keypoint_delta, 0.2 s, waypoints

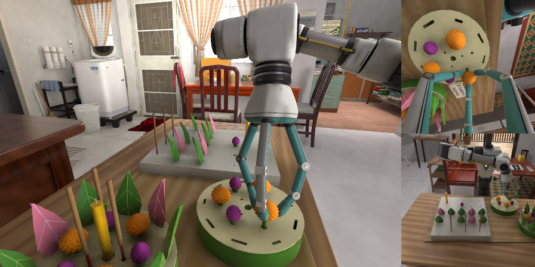R 108 236 273, -4 94 -33, 54 -26 -80, 29, tips 0 -19 198, 18 11 199, -19 12 199. Camera 1105, 0 35 94, 100 0 0

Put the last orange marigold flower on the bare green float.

R501520501506495487490503511t500518495i471485488m528483488
